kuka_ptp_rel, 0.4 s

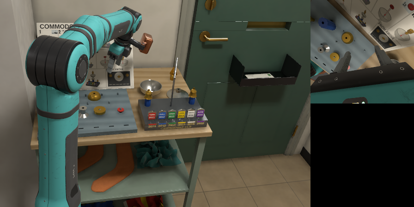R joints 11 4 99 16 75 94, 703 -58 936, 9 26 -96, 95 -32 1, 69. Camera -502 -244 1590, 82 0 -57, 5 -100 8

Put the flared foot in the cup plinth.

PTP_REL {A1 -2.84, A2 -2.90, A3 8.95, A4 5.74, A5 -6.85, A6 -1.57}
GRIP(71.6)
